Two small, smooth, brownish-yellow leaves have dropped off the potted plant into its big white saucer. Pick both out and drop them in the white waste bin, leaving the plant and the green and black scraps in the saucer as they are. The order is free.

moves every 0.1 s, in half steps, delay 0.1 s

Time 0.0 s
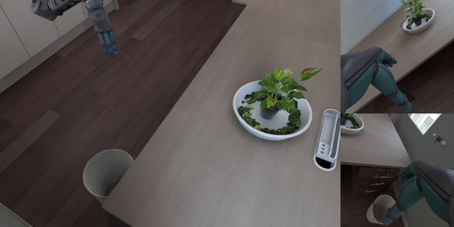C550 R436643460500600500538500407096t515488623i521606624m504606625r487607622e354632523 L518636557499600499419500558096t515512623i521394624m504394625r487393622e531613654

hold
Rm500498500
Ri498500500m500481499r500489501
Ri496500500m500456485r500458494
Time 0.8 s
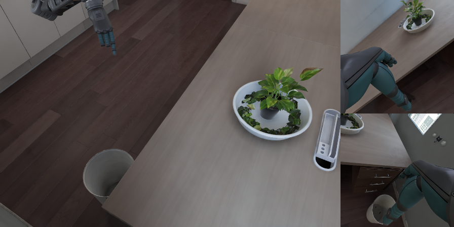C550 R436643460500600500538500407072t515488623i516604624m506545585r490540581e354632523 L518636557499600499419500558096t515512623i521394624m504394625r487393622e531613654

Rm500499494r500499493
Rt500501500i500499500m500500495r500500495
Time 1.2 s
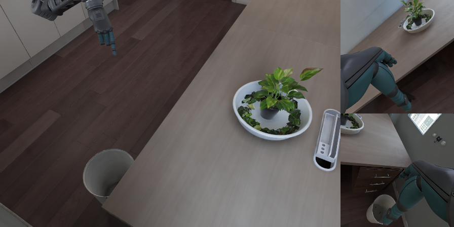C550 R436643460500600500538500407070t515489623i516604624m506544575r490540567e354632523 L518636557499600499419500558096t515512623i521394624m504394625r487393622e531613654

R550484493497510485500t500515501i500485501
R563480494497512480500t500513500i500486500
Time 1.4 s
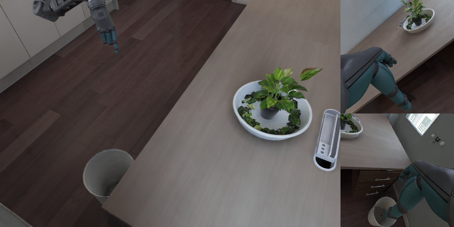C550 R441642459505600499535497406054t515500624i516594625m506544574r490540567e356633521 L518636557499600499419500558096t515512623i521394624m504394625r487393622e531613654

R574476491496512477500t500513500i500487500
R584474489496514475500t500513500i500488500
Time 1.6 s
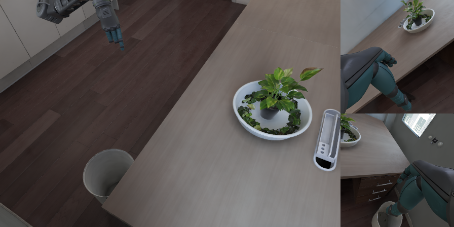C550 R448639458512599497530494405042t515507624i516585625m506544574r490540567e361634519 L518636557499600499419500558096t515512623i521394624m504394625r487393622e531613654

R591472489495516472500t500512500i500488500
R593472490494518469500t500510500i500488500
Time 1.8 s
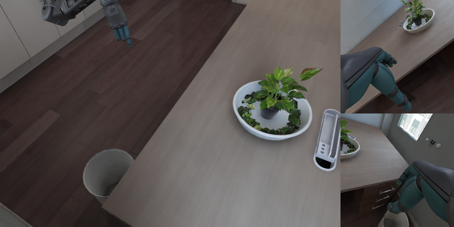C550 R458636456522597494524489404031t515515624i516578625m506544574r490540567e367636516 L518636557499600499419500558096t515512623i521394624m504394625r487393622e531613654

R593472490494518469500t500509500i500488500
R593474490495518472500t500509500i500489500
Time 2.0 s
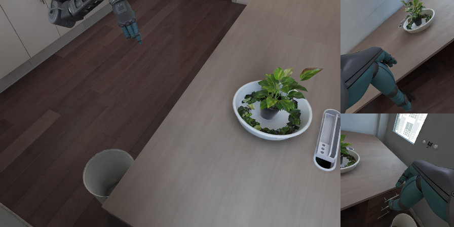C550 R469633455532594490516485403021t515521624i516570625m506544574r490540567e374638514 L518636557499600499419500558096t515512623i521394624m504394625r487393622e531613654

R590474490495516472500t500510500i499495500e573510492
R585474490495514472500t500509500i500495500e568508497
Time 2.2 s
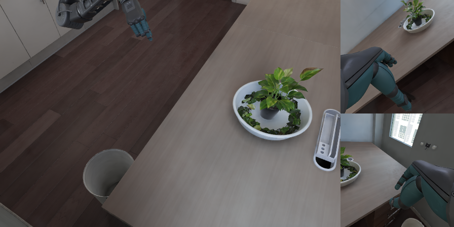C550 R479630453540590486508481402012t515527625i516563626m506544574r490540566e383640512 L518636557499600499419500558096t515512623i521394624m504394625r487393622e531613654

R576478492495514477500t500505498i500493498r500500499e565510502
R565482495495512479500t502517494i504478493m500500497r500500497e559508505
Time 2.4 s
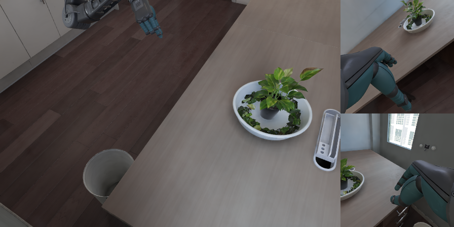C550 R489627452548586482501479402006t515532625i515562626m506544574r490540566e390640511 L518636557499600499419500558096t515512623i521394624m504394625r487393622e531613654

R553486495498510483500t500507498i501493498m500500499r500500499e547506506
R540488494498508487500t501515495i502488495m500500497r500501498
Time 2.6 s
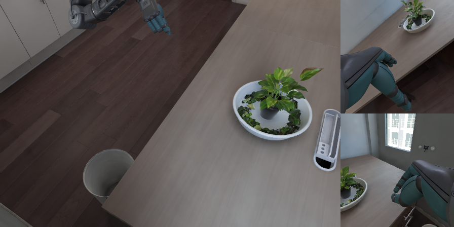C550 R496625451553582478495478403000t516539622i518550622m506544573r490540565e397641512 L518636557499600499419500558096t515512623i521394624m504394625r487393622e531613654

R525492496498504492500t499495503i498509503m500500502r500500502
Rt500496502i499504502m500500501r500500501
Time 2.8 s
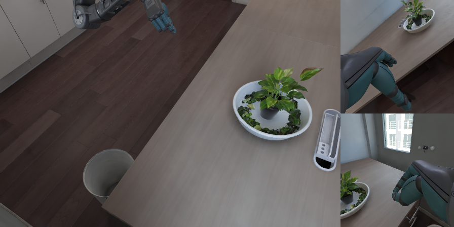C550 R500624451556579476491477403000t515540622i517551623m506544572r490541564e402642512 L518636557499600499419500558096t515512623i521394624m504394625r487393622e531613654

Rt500494502i499508502m500500502r500500502
Ri499504501
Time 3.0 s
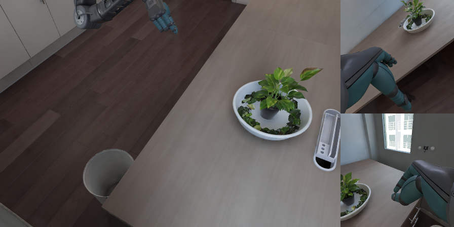C550 R500624451557579476491477403000t515537624i516556625m506544574r490540566e403642512 L518636557499600499419500558096t515512623i521394624m504394625r487393622e531613654

hold
B504500500
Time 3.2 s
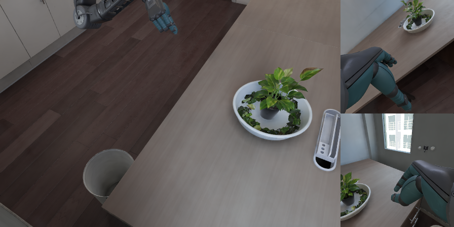C550 R500624451557579476491477403002t515535624i516559625m506544574r490541566e403642512 L518636557499600499419500558096t515512623i521394624m504394625r487393622e531613654

B513500500
B526500500
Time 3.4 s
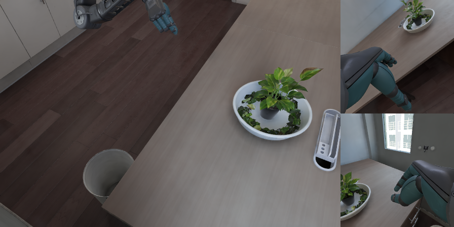C550 R501624450557579476491477403002t515534624i516559626m506544574r490541566e403642512 L519636557499600499419500558096t515512623i521394624m504394625r487393622e531613654

B539500500
B549500500
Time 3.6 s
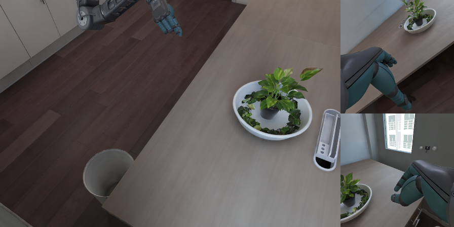C550 R506624447557579476491477403002t515534624i516559626m506544574r490541566e407642510 L524636554499600499419500558096t515512623i521394624m504394625r487393622e535613652

B557500500
B562500500
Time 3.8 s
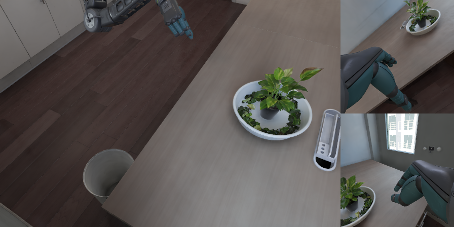C550 R516624441557579476491477403002t515534624i516559626m506544574r490541566e416642505 L534636548499600499419500558096t515512623i521394624m504394625r487393622e544613647

B563500500
B562500500
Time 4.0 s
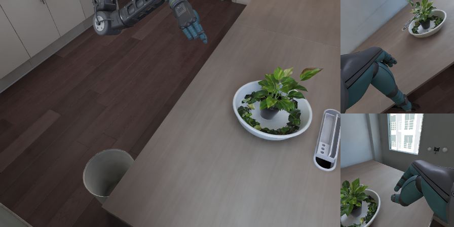C550 R529624435557579476491477403002t515534624i516559626m506544574r490541566e428642498 L547636541499600499419500558096t515512623i521394624m504394625r487393622e556613640

B558500500
B550500501
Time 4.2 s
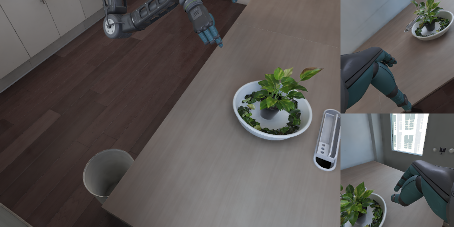C550 R541624428557579476491477403002t515534624i516559626m506544574r490541566e440642491 L558636534499600499419500558096t515512623i521394624m504394625r487393622e568613633

B541500501
B530500500
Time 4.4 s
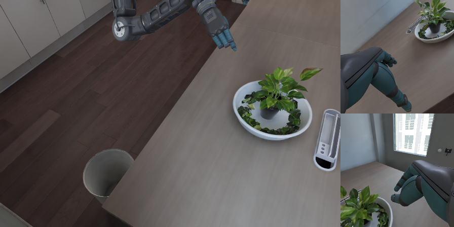C550 R550623423557579476491477403002t515534624i516559626m506544574r490541566e450642486 L568635529499600499419500558096t515512623i521394624m504394625r487393622e578613628

B517500500
hold
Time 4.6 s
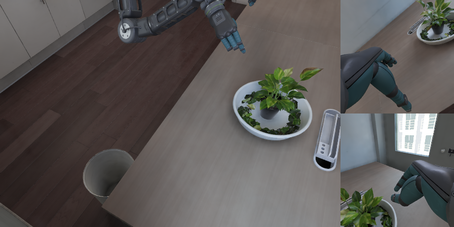C550 R556623420557579476491477403002t515534624i516559626m506544574r490541566e456642482 L573635526499600499419500558096t515512623i521394624m504394625r487393622e584613624

hold
hold
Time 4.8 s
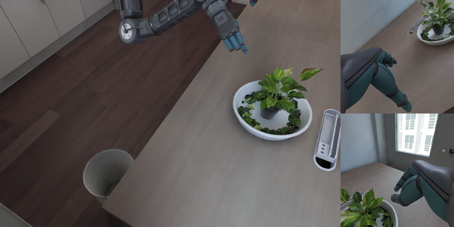C550 R556624420557579476492477403002t515534624i516559626m506544574r490541566e458642481 L573636526499600499419500558096t515512623i521394624m504394625r487393622e586613624

hold
hold
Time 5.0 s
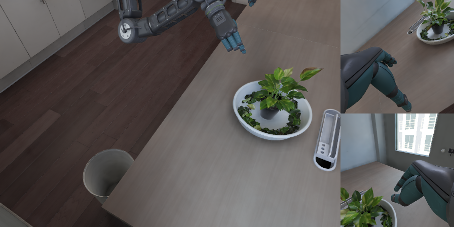C550 R555624420557579476492477403002t515534624i516559626m506544574r490541566e457642482 L573636527499600499419500558096t515512623i521394624m504394625r487393622e585613624

hold
hold
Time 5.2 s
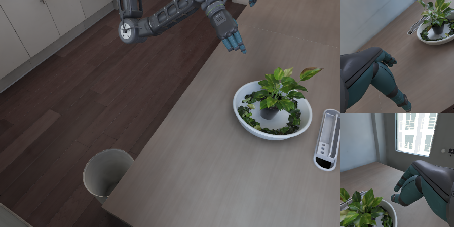C550 R555624420557579476492477403002t515534624i516559626m506544574r490541566e457642482 L573636526499600499419500558096t515512623i521394624m504394625r487393622e585613624

R500502500 L500502500
R500508500e500510500 L500508500e500510500
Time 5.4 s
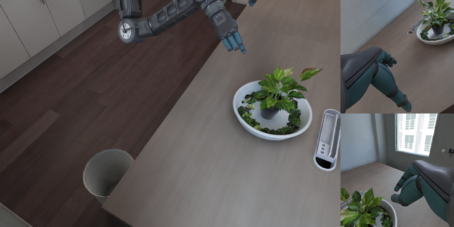C550 R555624420557579476492477403002t515534624i516559626m506544574r490541566e457642482 L573636526499600499419500558096t515512623i521394624m504394625r487393622e585613624

R500522500e500522500 L500522500e500522500
R500534500e500534500 L500534500e500534500
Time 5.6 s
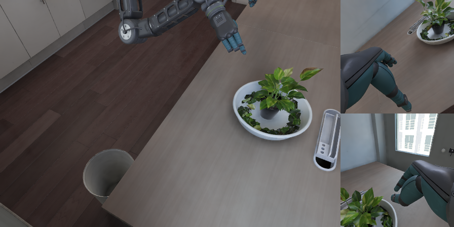C550 R555625420557579476492477403002t515534624i516559626m506544574r490541566e457642482 L573637526499600499419500558096t515512623i521394624m504394625r487393622e585614624

R500544500e499540502 L500542500e499540502
R500552500e495544504 L500552500e498546504
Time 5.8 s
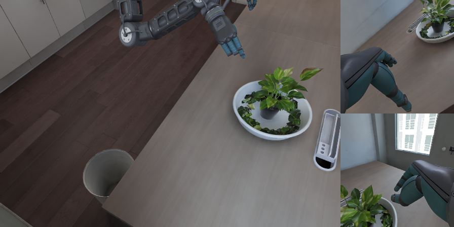C550 R555629420557579476492477403002t515534624i516559626m506544574r490541566e457646482 L573641526499600499419500558096t515512623i521394624m504394625r487393622e585617624

R500548500e498544504 L500548500e499544502
R500542500e500542500 L500542500e500542500
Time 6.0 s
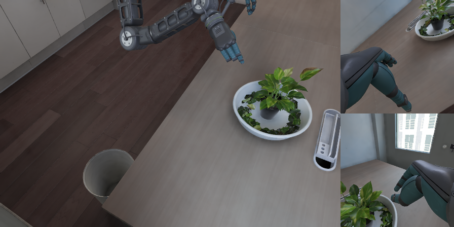C550 R555635420557579476492477403002t515534624i516559626m506544574r490541566e457651482 L573647526499600499419500558096t515512623i521394624m504394625r487393622e585622624

R500538500e501540498 L500538500e500540500
R500538500e500540500 L500540500e500540500
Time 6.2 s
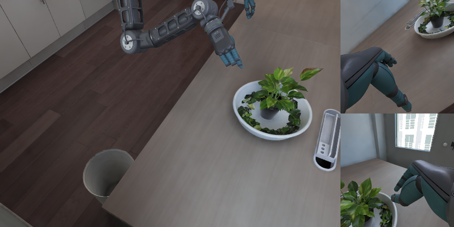C550 R555640420557579476492477403002t515534624i516559626m506544574r490541566e457655482 L573652526499600499419500558096t515512623i521394624m504394625r487393622e585627624

R500540500e500540500 L500542500e500540500
R500540500e500540500 L500540500e500540500
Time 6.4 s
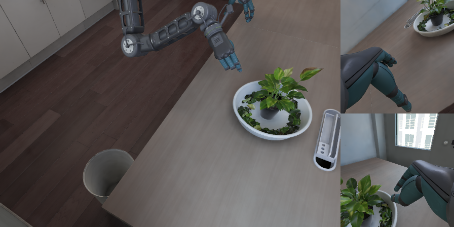C550 R555644420557579476492477403002t515534624i516559626m506544574r490541566e457660482 L573656526499600499419500558096t515512623i521394624m504394625r487393622e585631624

R500540500e500540500 L500538500e500540500
R500538500e500540500 L500538500e500540500
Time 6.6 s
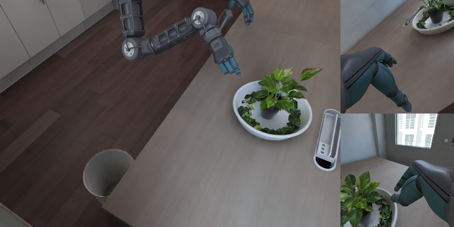C550 R555648420557579476492477403002t515534624i516559626m506544574r490541566e457664482 L573660526499600499419500558096t515512623i521394624m504394625r487393622e585635624

R500538500e500540500 L500538500e500540500
R500538500e500540500 L500540500e500540500
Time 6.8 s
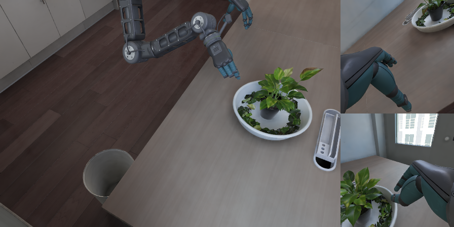C550 R555653420557579476492477403002t515534624i516559626m506544574r490541566e457668482 L573665526499600499419500558096t515512623i521394624m504394625r487393622e585640624

R500538500e500540500 L500540500e500538500
R500540500e500540500 L500540500e500538500
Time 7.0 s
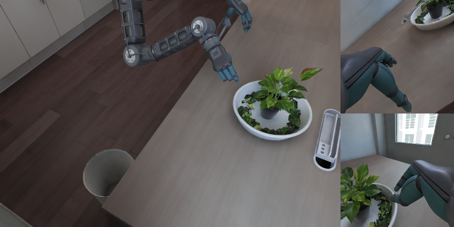C550 R555657420557579476492477403002t515534624i516559626m506544574r490541566e457673482 L573669526499600499419500558096t515512623i521394624m504394625r487393622e585644624

R500538500e500540500 L500538500e500538500
R500532500e502538496 L500532500e501536498
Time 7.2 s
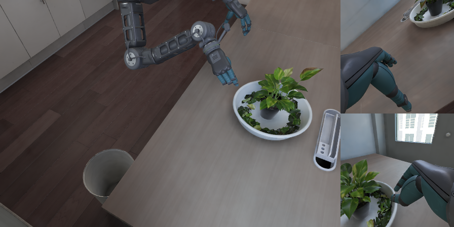C550 R555661420557579476492477403002t515534624i516559626m506544574r490541566e457677482 L573673526499600499419500558096t515512623i521394624m504394625r487393622e585648624

R500520500e504530493 L500520500e502528496
R500508500
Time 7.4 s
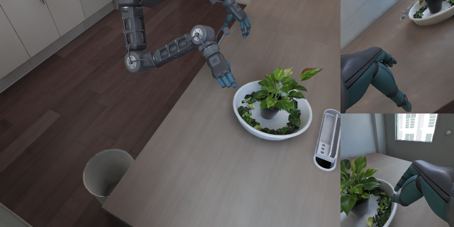C550 R555665420557579476492477403002t515534624i516559626m506544574r490541566e457681482 L573677526499600499419500558096t515512623i521394624m504394625r487393622e585652624

hold
hold
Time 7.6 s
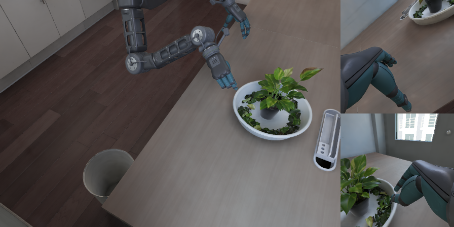C550 R555665420557579476492477403002t515534624i516559626m506544574r490541566e458683481 L573677526499600499419500558096t515512623i521394624m504394625r487393622e585654624

hold
hold
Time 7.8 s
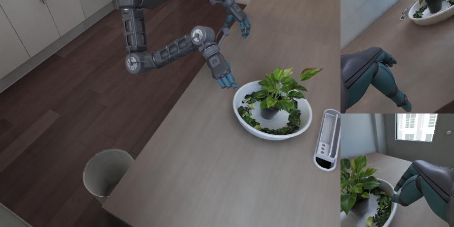C550 R555665420557579476492477403002t515534624i516559626m506544574r490541566e457683481 L573677526499600499419500558096t515512623i521394624m504394625r487393622e585654624

R517514502504502500500
R537528504506506501500
